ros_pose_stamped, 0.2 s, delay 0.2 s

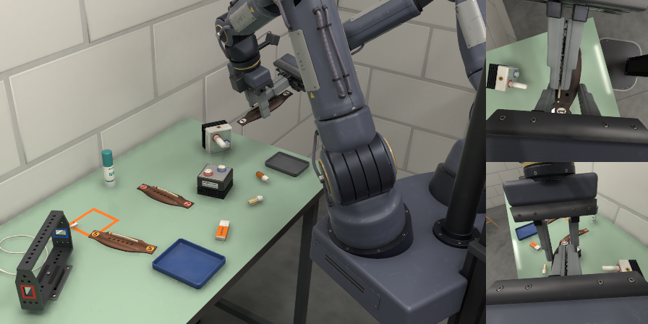R 482 116 225, 0 91 -42, 100 0 -1, 2. L 470 138 197, 0 -31 -95, -100 -4 2, 37. Base. Camera -560 831 788, 73 -46 -51, -52 -85 2
right_pose: {position: {x: 0.4821, y: 0.1158, z: 0.2251}, orientation: {x: -0.596, y: -0.596, z: -0.379, w: 0.382}}
right_gripper: {position: 0.0017}
left_pose: {position: {x: 0.4702, y: 0.1382, z: 0.1973}, orientation: {x: 0.711, y: -0.685, z: 0.109, w: 0.116}}
left_gripper: {position: 0.0366}
base: {forward: 0.0000, left: 0.0000, turn_left: 0.000}

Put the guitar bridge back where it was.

right_pose: {position: {x: 0.4810, y: 0.1146, z: 0.2220}, orientation: {x: -0.600, y: -0.595, z: -0.378, w: 0.378}}
right_gripper: {position: 0.0000}
left_pose: {position: {x: 0.4702, y: 0.1383, z: 0.1973}, orientation: {x: 0.711, y: -0.685, z: 0.109, w: 0.116}}
left_gripper: {position: 0.0004}
base: {forward: 0.0001, left: 0.0000, turn_left: 0.000}
